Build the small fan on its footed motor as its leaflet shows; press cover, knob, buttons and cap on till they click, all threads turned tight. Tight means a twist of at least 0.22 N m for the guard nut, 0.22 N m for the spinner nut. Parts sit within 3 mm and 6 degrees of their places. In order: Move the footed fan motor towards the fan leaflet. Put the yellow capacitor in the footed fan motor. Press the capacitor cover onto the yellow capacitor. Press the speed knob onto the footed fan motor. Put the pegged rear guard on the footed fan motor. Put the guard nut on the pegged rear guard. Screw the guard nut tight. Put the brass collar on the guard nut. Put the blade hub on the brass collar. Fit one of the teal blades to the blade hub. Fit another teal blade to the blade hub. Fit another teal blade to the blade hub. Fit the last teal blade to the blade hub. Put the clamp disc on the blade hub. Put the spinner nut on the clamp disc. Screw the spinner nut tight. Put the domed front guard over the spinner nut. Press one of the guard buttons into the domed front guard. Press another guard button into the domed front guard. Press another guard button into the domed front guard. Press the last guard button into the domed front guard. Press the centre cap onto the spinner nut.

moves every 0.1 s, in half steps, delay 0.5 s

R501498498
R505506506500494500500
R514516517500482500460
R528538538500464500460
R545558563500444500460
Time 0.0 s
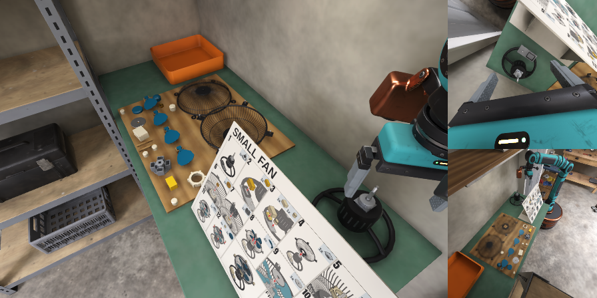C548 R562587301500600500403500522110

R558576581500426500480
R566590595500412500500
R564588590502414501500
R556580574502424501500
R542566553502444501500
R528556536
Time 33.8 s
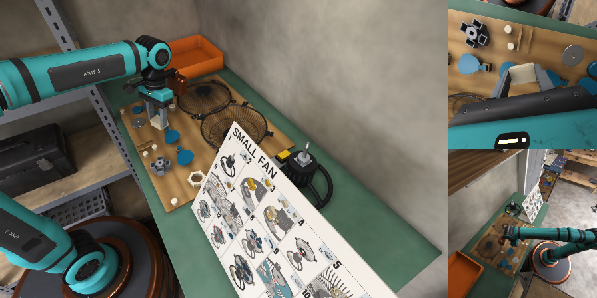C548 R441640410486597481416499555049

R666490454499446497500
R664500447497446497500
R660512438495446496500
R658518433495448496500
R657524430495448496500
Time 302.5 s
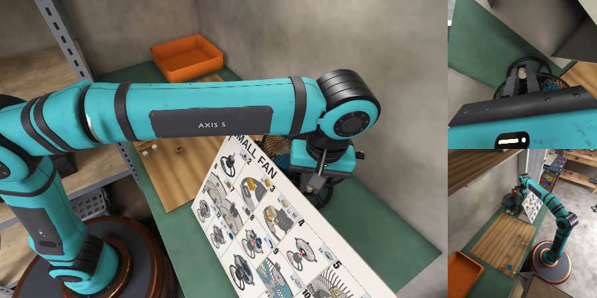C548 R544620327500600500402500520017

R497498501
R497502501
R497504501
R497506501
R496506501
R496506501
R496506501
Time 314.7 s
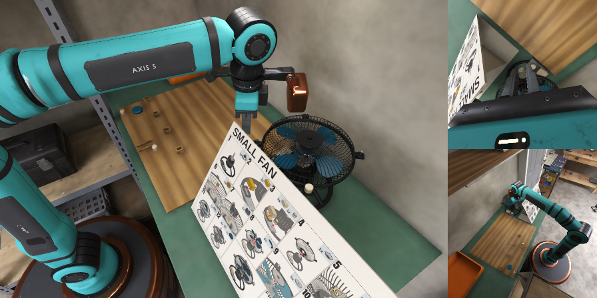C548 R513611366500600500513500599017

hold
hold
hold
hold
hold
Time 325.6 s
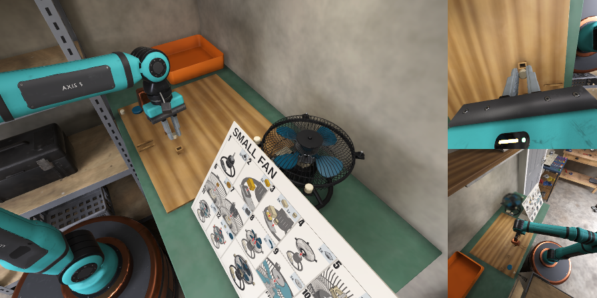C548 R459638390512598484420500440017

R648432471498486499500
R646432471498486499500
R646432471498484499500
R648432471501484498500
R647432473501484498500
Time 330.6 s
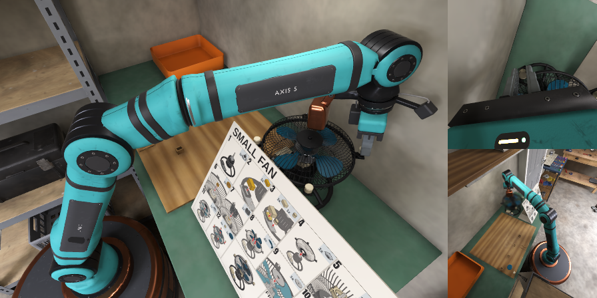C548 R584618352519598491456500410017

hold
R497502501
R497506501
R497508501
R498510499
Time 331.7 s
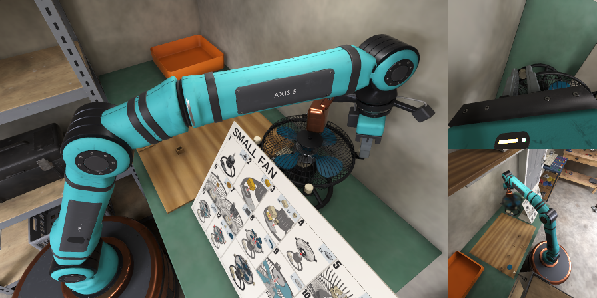C548 R584620352519598491456501410017

R496492501
hold
R496490501
hold
hold
R496496501
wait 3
R497496501500500500500
hold
hold
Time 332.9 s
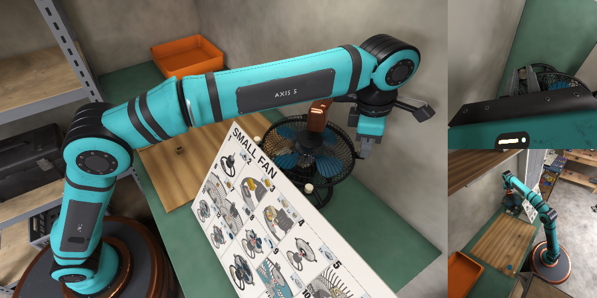C548 R584620352519598491456500410017

hold
R497496501500500500510
hold
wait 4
R494476500
R487456502500502500500
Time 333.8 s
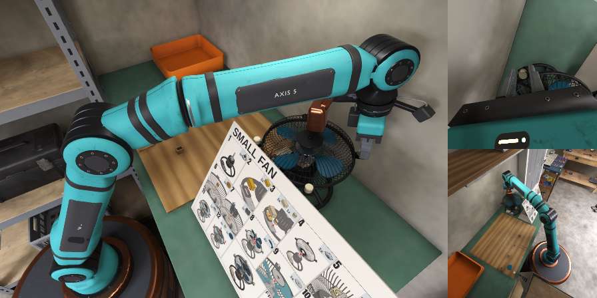C548 R584620352519598491456501410027

R463440509502512501500
R434438517504524501500
R395446525508540502500
R366454533509552505500
R346458537511560506500
R337462543511562506500
R334468546513564506500
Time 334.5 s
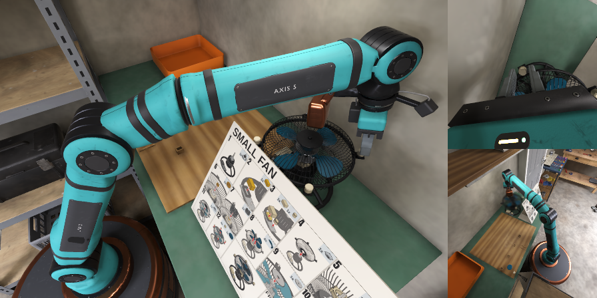C548 R582615352519598491454501411027

R334474548513564506505
R336482555513564506500
R336492559510566507500
R338504566508566507500
R341514571506566508500
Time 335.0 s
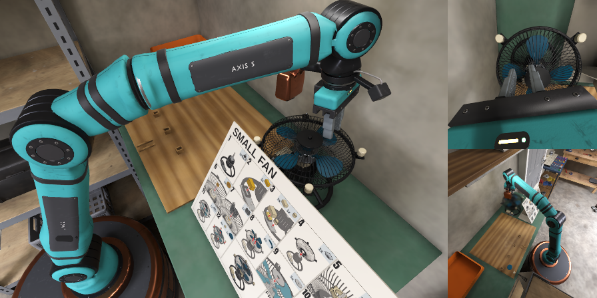C548 R559606359513599491428504431027

R345524577506564508500
R350532582506564508500
R352538583506564508500
R353540586506564508500
R354540584506564508500
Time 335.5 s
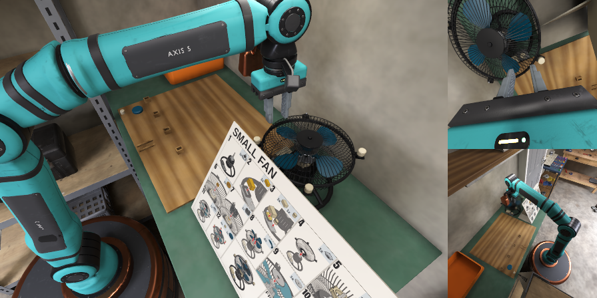C548 R527603369507600494405504469032

R354538584503564509500
R354540584501564509500
R354540584497564510500
R354540584495564509500
R354540584494564511500
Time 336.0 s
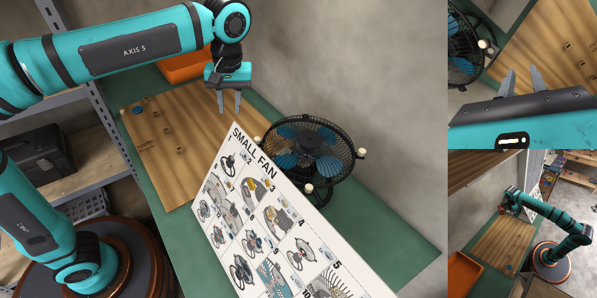C548 R498610385500600496401500512032

R352540583494564511500
R352538583494564511500
R354540584494564511500
R354538584494564511500
R353540586496564511500
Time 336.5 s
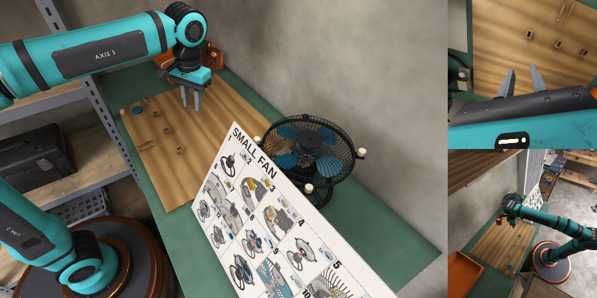C548 R470618401493600497415496553032

R353540586496564511500
R353540586494564511500
R353538586494564511500
R355538586494564511500
R356540584494562511500
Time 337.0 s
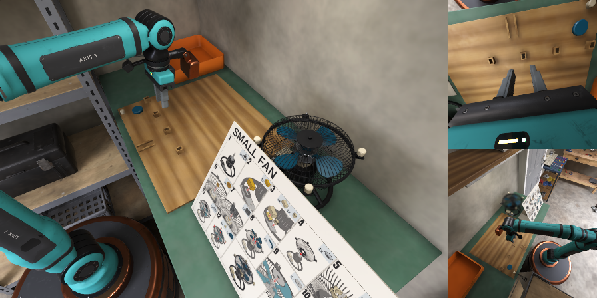C548 R442626417485599497446495584032

R363544580496562511500
R378548573496558511500
R409548555498542508500
R440544536498524506500
R469532519
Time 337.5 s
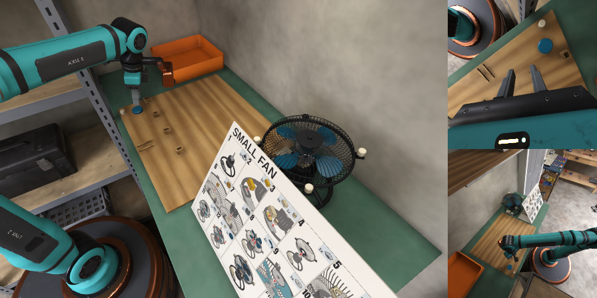C548 R414634434478598500487497599032

hold
hold
R498498499502500501500
hold
hold
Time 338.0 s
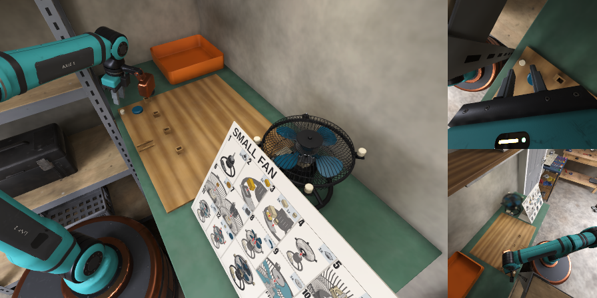C548 R392643447474596505521500598032

R495510494
R492522491
R491540489
R492550491
R494552494
R497544497
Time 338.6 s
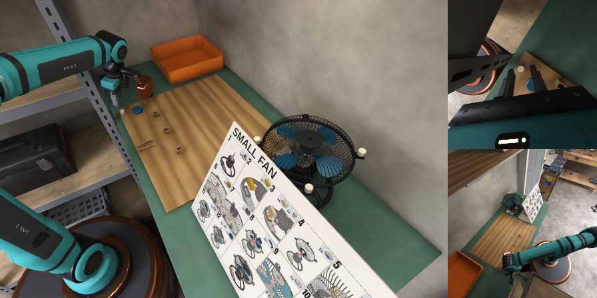C548 R390646448473596506522500598032

R499528497
hold
hold
hold
R499496497500500500468
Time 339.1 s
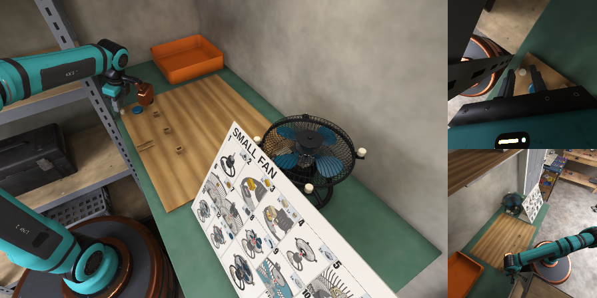C548 R389653447473596506522500598032

hold
hold
hold
hold
hold
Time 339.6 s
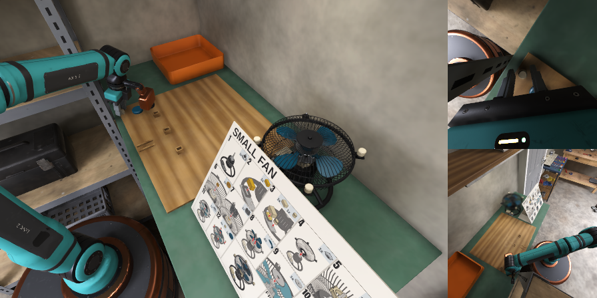C548 R389657447473596506522500598032

hold
hold
R501498496
R502500494
hold
R501498496
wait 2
R501480498
R506462495
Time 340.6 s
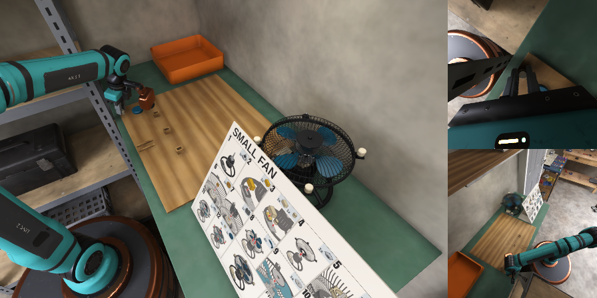C548 R389657447473596506522500598017

R525444489500506500500
R548438480500512500500
R586444468500520500500
R615452461500526500500
R639460454500530500500
R648462450501532498500
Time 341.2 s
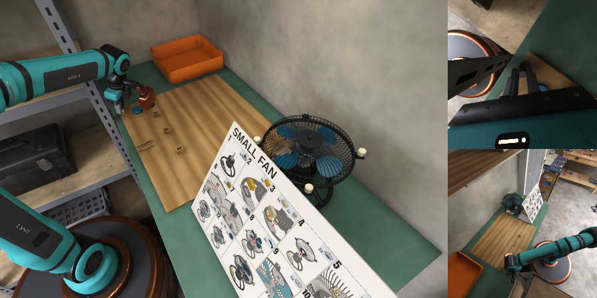C548 R389655447473596506522500598017

R652460450501534498500
R653462448499534497500
R653462448499534497500
R653462448499534497500
R653462448501534498500
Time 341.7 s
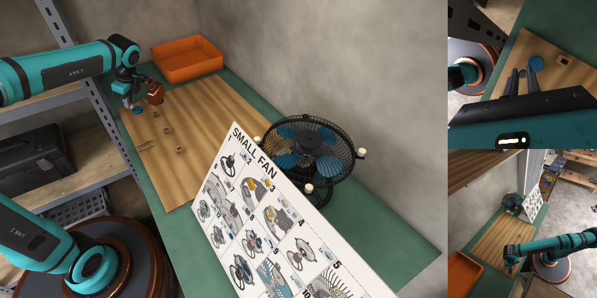C548 R405645442474596509534500594017

R653462448500534500500
R655462448500534500500
R655462448498534499500
R655462448499534497500
R655462448499534497500
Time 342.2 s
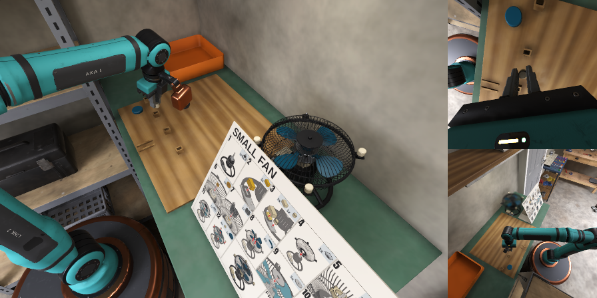C548 R435638432477596515555500584017

R655462448501534498500
R655462448500534500500
R655462448500534500500
R655462448498534499500
R655462448498534499500
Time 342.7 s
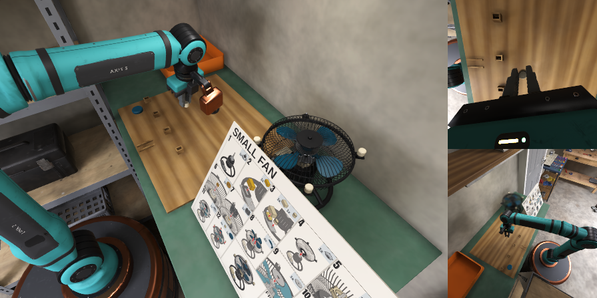C548 R465630422480596520572500569017

R655462448498534499500
R653462448501534498500
R655462448501534498500
R653462448501534498500
R652462450500536500500
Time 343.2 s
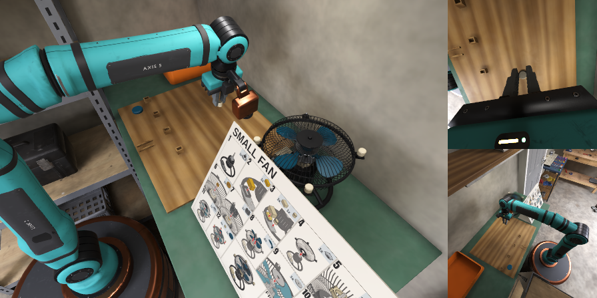C548 R495623412486596524586500551017

R652464450500536500500
R645468452500534500500
R627476456501530498500
R603488468501522498500
R565506479501514498500
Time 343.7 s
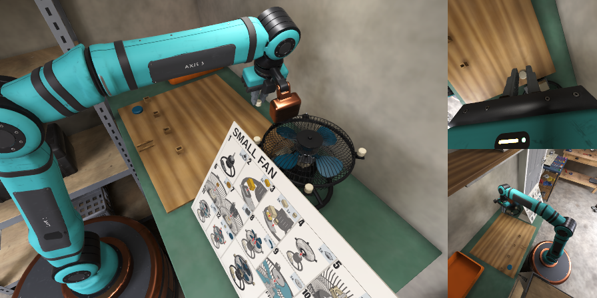C548 R525616402492596526595500530017

R535520490
R514526496
R503522499
hold
R497506501
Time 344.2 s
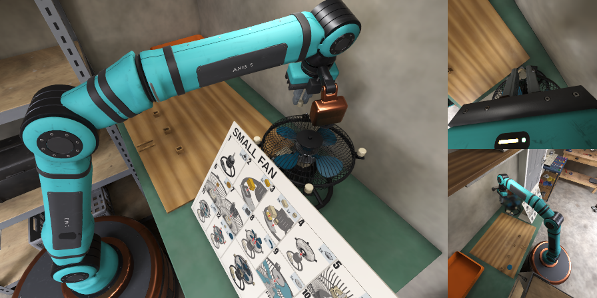C548 R552611393497596528600500509017

hold
hold
hold
hold
hold
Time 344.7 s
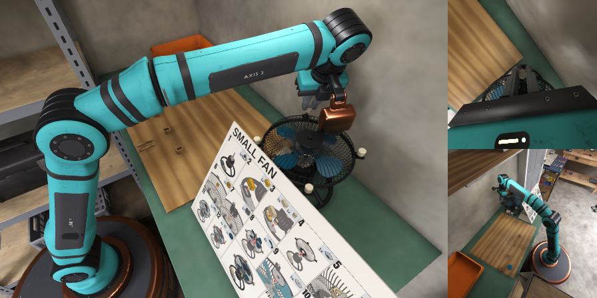C548 R557615391498596528600500506017

hold
R495498503
hold
hold
hold
R497496501
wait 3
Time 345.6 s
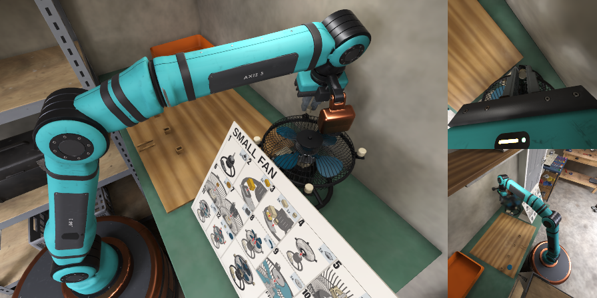C548 R557615392498596528600500506017

R495498503
R494498505
hold
R497500503
R497504501
R497510501
R497512501
R496512499
R496510499
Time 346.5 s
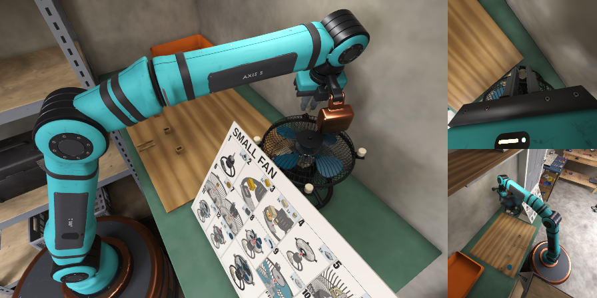C548 R557615392498596528600500506017

R496508499
R498508499
R497506501
hold
hold
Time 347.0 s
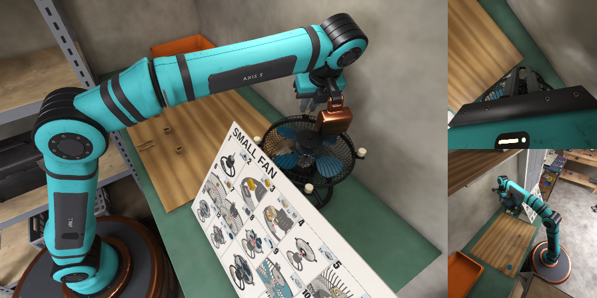C548 R557617392498596528600500506017

hold
hold
R497502501
R497506501
R497508501
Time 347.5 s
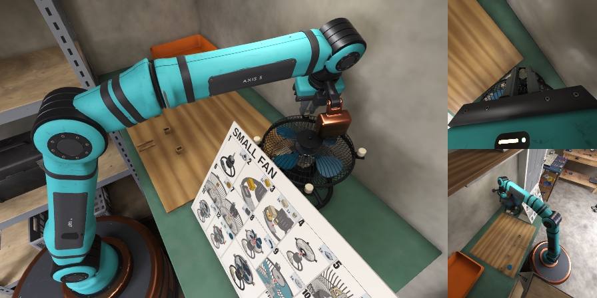C548 R557619392498596528600500506017

R497510501
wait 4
R497502501
R496496499
R496494499
R496492499
hold
hold
R496492499500500500510
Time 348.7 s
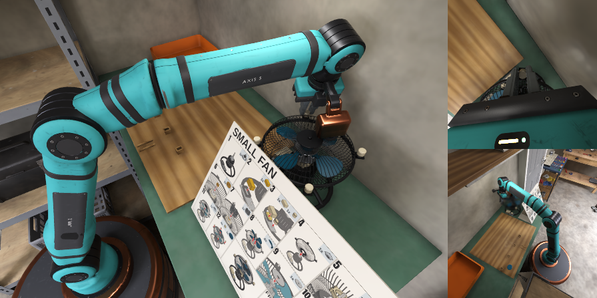C548 R557620392499596528600500506017

hold
hold
hold
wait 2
R495478503
R491462503
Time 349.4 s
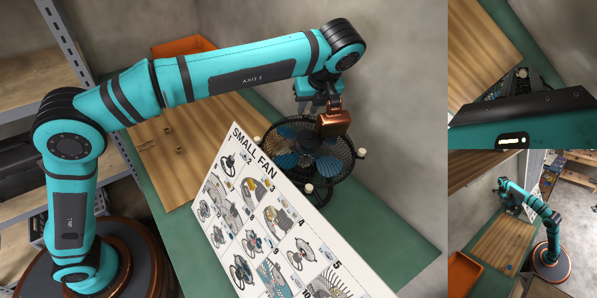C548 R556619392498596528600500506027

R471456512498500499500
R445466520496498499531
R409486534494496498500
R379504545494494498500
R357520553492494499500
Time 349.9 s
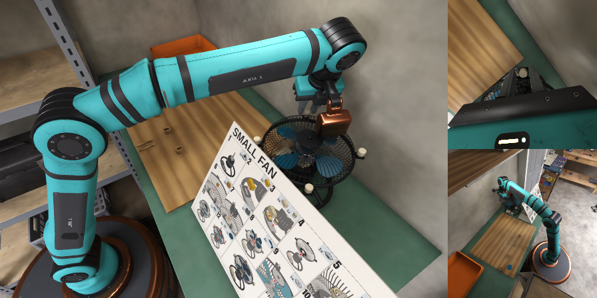C548 R556618392498596528600500506027

R346526556492494499500
R341530559492492499500
R341530559492492498500
R341528559492492498500
R341528559492492499500
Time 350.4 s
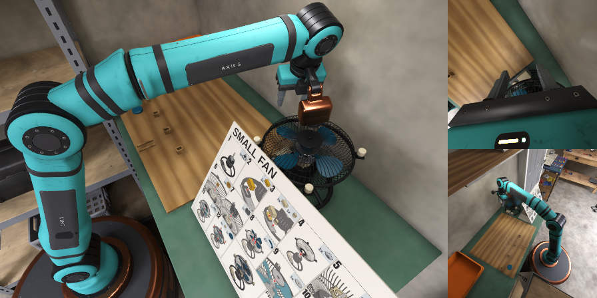C548 R543614398499597525600499508058

R341528559492494499500
R341530559492492499500
R341530557492492499500
R341528557492492499500
R341528557492494499500
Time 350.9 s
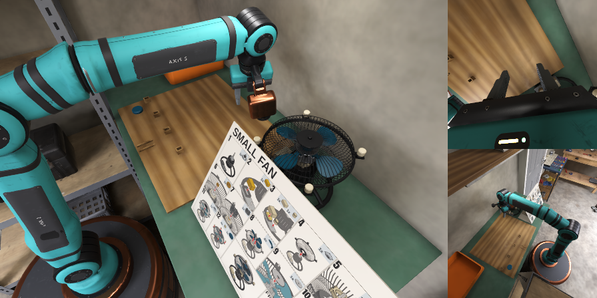C548 R513620409499598520599499513058

R341528559494494500500
R341530559494492500500
R341530559494492500500
R343530557492492499500
R343528557492492499500
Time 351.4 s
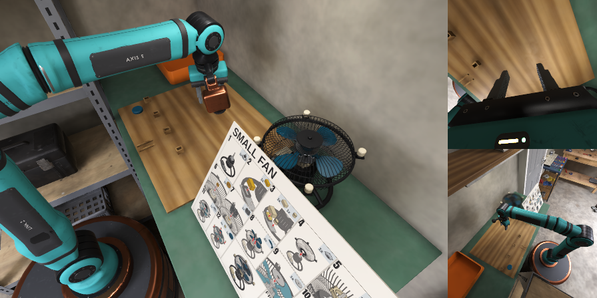C548 R482627421499599514598499518058

R343528557492492499500
R343528559494492500500
R341528559494492500500
R343530559494494500500
R351534553494494500500
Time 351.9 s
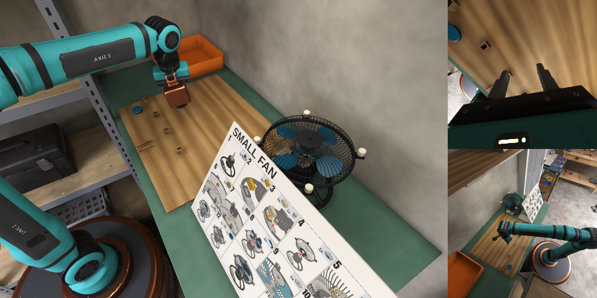C548 R451633433500600508598499522058

R365540549493494502500
R398542537
R433542525
R467530512499498502500
hold
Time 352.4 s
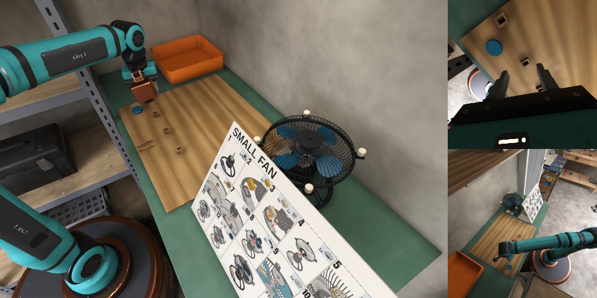C548 R421639444501600503596499527058

hold
hold
R499498497
hold
hold
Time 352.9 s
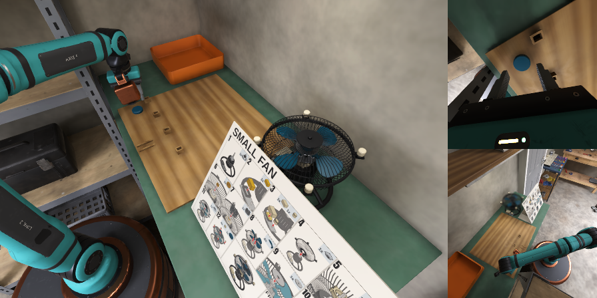C548 R405647450500600500596500529058

hold
R502498494
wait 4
R499508496
R499522496
R499540496
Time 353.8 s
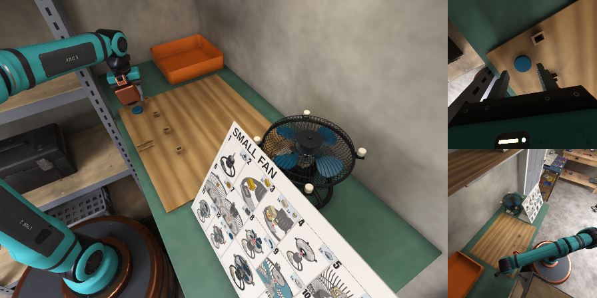C548 R405647450500600500596500529058

R499552496
R501550496
R499542496
R501526498
hold
hold
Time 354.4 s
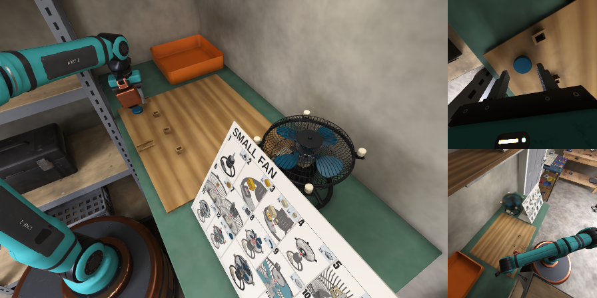C548 R405651450500600500596500529058

hold
R499498497500500500460
R499498497500500500460
R499498497500500500460
R499498497500500500490
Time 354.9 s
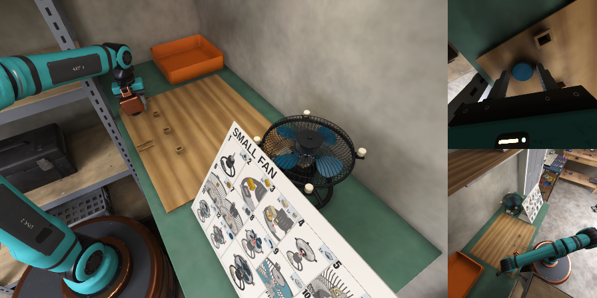C548 R405658450500600500596500529058

R499498497500500500490
R499498497500500500490
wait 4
R501480496
R506462495
R523440486
R546430473
R581428456
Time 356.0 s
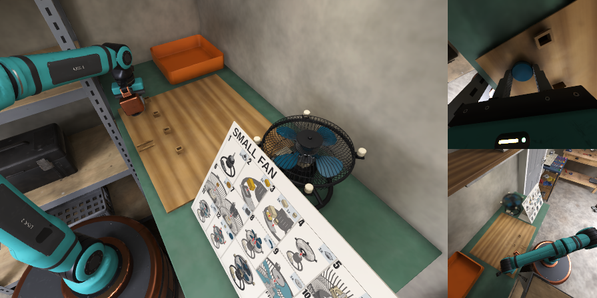C548 R405658450500600500596500529043

R607434442
R626438433
R634440429
R638440428
R639440427
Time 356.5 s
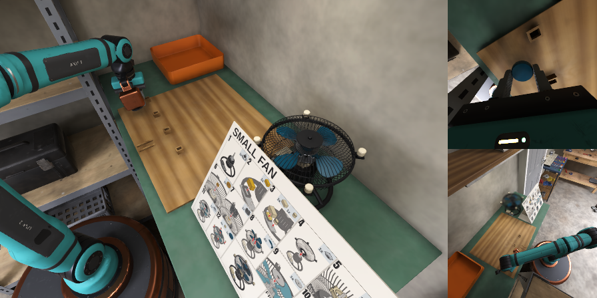C548 R409650448500600500596500530043

R639440427
R639440427499498497500
R639440427
R639440427
R639440427
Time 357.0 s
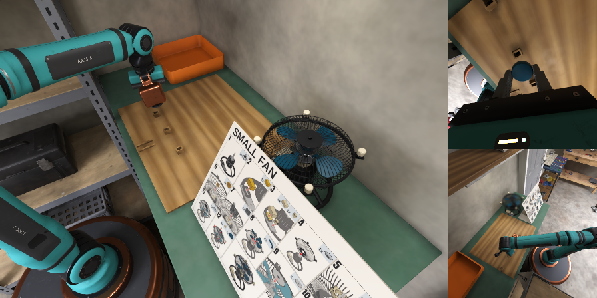C548 R433638436499600500596501530043

R639440427
R639442427
R638442428
R639440427
R638440428
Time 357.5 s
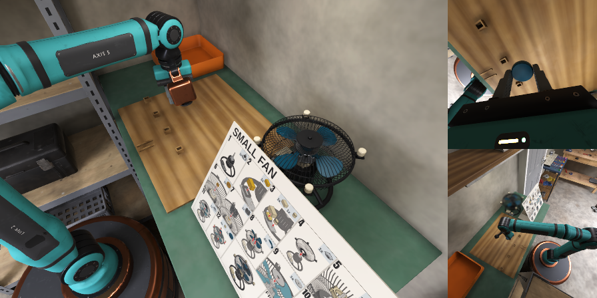C548 R460627422499600500595501531043

R639440427
R637442426
R636448422
R634454415
R632462408
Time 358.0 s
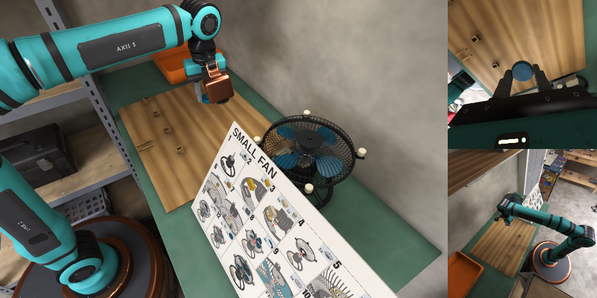C548 R487616408499600500595501531043

R630468401
R626478393499498497500
R622484388
R615492383
R610498386
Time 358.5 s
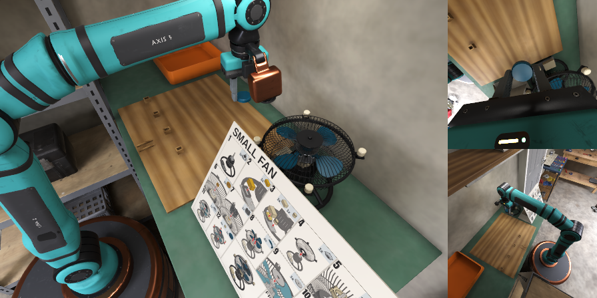C548 R513606393499600500595500531043

R595506398
R577512417
R551522445
R526528471
R510528488500500500500
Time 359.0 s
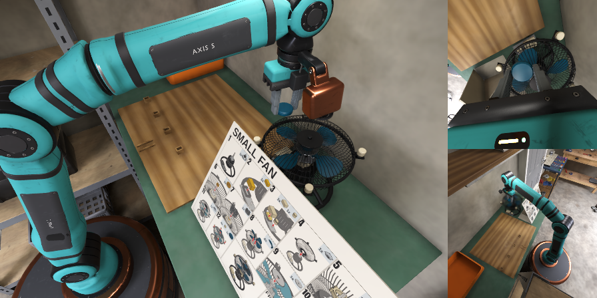C548 R538602372500600500595500532043

R501522498
R498514499
hold
hold
hold
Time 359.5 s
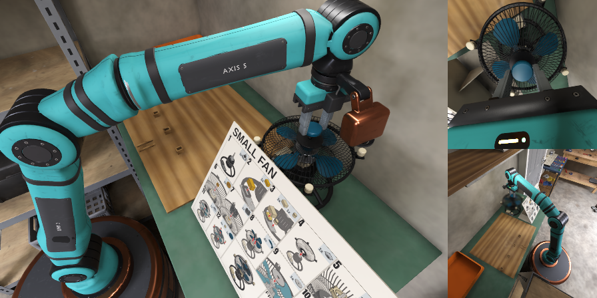C548 R550606358500600500595500532043

hold
hold
R495496503
R494496505
hold
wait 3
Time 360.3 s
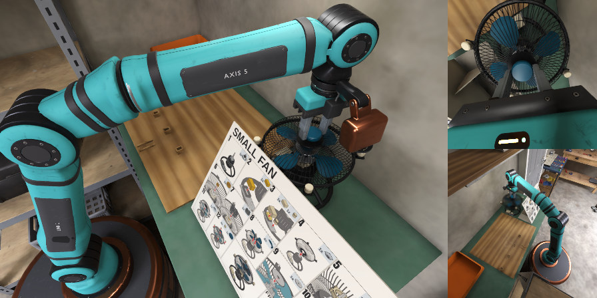C548 R551609358500600500595500531043

R497498501
hold
R497502501
R497506501
R497510501
R496512501
R496512501
R496510501
hold
